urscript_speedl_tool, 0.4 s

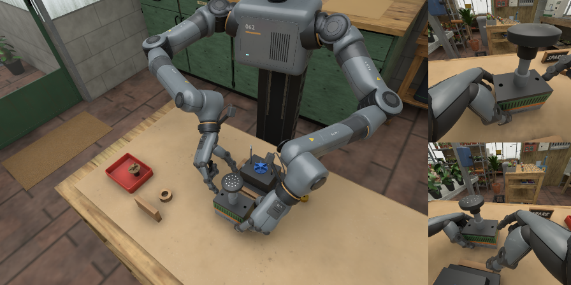R -27 628 460, 48 78 -39, -70 7 -71, 48, tips 17 2 123, 27 90 125, 6 44 75, -13 40 66. L 29 686 363, -45 84 31, 48 -6 87, 35, tips 17 -10 124, 26 -78 125, 6 -45 64, -14 -42 57. Base. Camera 1575, -6 72 69, 100 8 0

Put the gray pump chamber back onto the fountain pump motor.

speedl(in_tool([-0.040, -0.044, 0.027, 0.00, 0.00, 0.00]), a=5) # right
rq_move(127) # right
set_thumb([0.000, 0.000, 0.000]) # right
set_index([0.000, 0.000, 0.000]) # right
set_middle([0.000, 0.000, 0.000]) # right
set_ring([0.000, 0.000, 0.000]) # right
speedl(in_tool([0.000, 0.000, 0.000, 0.00, 0.00, 0.00]), a=5) # left
rq_move(202) # left
set_thumb([0.000, 0.000, 0.000]) # left
set_index([0.000, 0.000, 0.000]) # left
set_middle([0.000, 0.000, 0.000]) # left
set_ring([0.000, 0.000, 0.000]) # left
set_base([0.000, 0.000, 0.000])
